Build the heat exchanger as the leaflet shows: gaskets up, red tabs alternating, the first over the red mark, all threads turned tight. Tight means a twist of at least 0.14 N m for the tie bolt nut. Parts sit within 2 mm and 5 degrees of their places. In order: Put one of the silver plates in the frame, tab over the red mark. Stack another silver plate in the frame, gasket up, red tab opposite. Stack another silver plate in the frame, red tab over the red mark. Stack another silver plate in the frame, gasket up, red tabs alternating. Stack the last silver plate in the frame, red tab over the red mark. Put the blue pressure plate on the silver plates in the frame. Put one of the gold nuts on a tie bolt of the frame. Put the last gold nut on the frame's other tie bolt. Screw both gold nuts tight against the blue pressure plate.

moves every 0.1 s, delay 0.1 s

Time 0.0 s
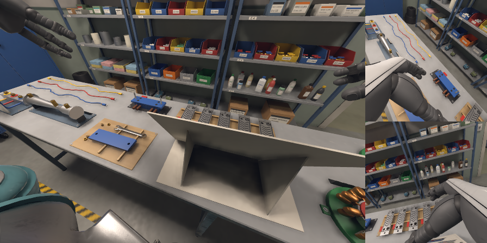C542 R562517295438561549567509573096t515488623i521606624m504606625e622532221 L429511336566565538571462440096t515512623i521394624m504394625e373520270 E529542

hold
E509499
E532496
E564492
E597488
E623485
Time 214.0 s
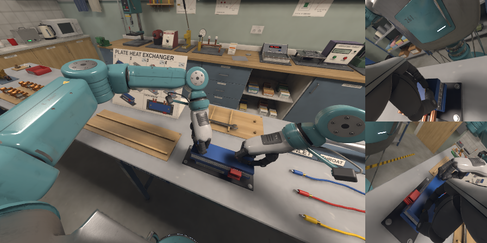C544 R550588297500600500405500530002t517534606i519557609m507544564e621531239 L513588312500600500470500595002t520466607i518442609m506455563e440534326 E522544

R501501500501512500500
R501501501500512500500e502492494
R501501501500513500500
R501501501500513500500
R501501501500512500500
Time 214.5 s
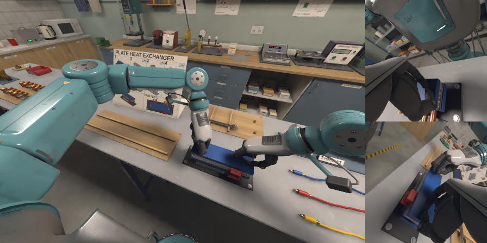C544 R550589297500600500413500549002t515534607i519558609m507545563e622528237 L513588312500600500469500595002t520466607i518443609m506455563e440534326 E522544

R501501501500508500500
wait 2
Rt506517490i502483488 L499500499t499484491i504518488
Rt502506497i500493496 Lt499494497i501507496
R502500501t500499500i500501500 L499499500t500501500i500499500
Rt500498500 Lt500501500
Rt500497500i500502500 Lt501502500i500497500
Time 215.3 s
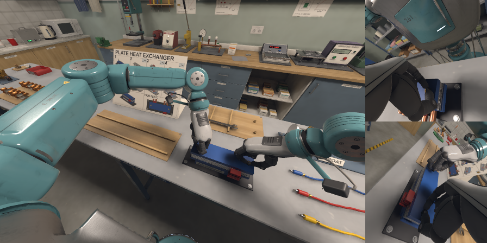C544 R550588297500600500417500556002t514534607i519558609m507545563e622527236 L513588312499600500470500595003t519466607i518443609m506455563e440534326 E522544

Rt500497500i500503500 Lt500503500i499497500
R500499501t500496500i500504500 Lt500504500i499495500
Rt500498500i500504500 Lt499502500m500501504
Rt501499500i499503499m500499504 Li500497499m500502507
Rt503501500i499501499m500500506 Lt499499500i500499499m500502507
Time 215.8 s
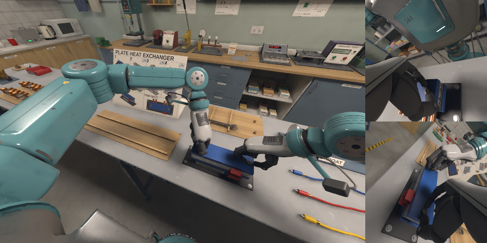C544 R551588297500600500418500557009t514530606i519563609m507545563e622527236 L512588312499600500470500595009t519470607i518437609m506455563e440534326 E522544

R500495500t502496500i498505499m500500506 L500495500t498504500i499495499m500501507
R500485499t501490501i498510499m500500506 L500486500t498510500i499490500m500500505
R505476495502501500500t499485503i498515501m500499505 L494477500501497498500t497514502i498485501
R514471489504502499500t499488502 L485472501503493497500t498511502
R523471482506503498500t500493501i499507501m500499502e512492462 L477472502505490495500t499508501
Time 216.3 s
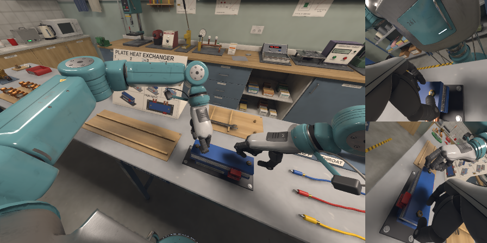C544 R552583296500600501418499557022t516521608i517573608m507544572e623525233 L511583312500600501469500595021t517478607i517428608m506457573e438532325 E522544

R528475478507504498500e512496453 L472477502506488494500m500500501e454487490
R531479476508504497500 L469482502506487494500e451490486
R531480476509504497500m500500501 L468483503506486494500e450494482
R531480475509504497500 L468483503506486494500e452497479
R532480475508504497500 L469483503506486494500e453499476
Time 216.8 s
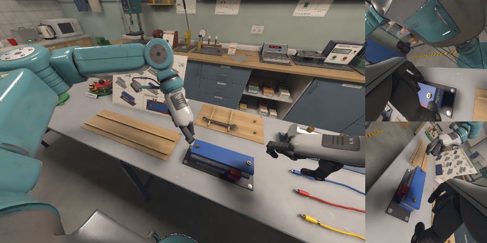C544 R566569286505599515422494562032t516515609i516579609m507544574e628524209 L497571314509599513448494585032t516486608i516421609m506457574e414526319 E522544

R528483479507504498500 L473485502505488494500e462500477
R521488485505503498500 L479489502504491496500
R513492491503502499500 L487493502503494498500
hold
hold
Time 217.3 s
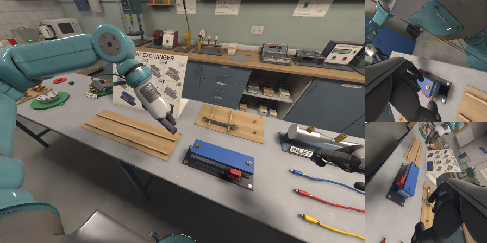C544 R579561276509596527426489566032t516515609i516580609m507544574e627532188 L485564315515596524432492573032t516486608i516421609m506457574e396526309 E522544

hold
hold
hold
hold
hold
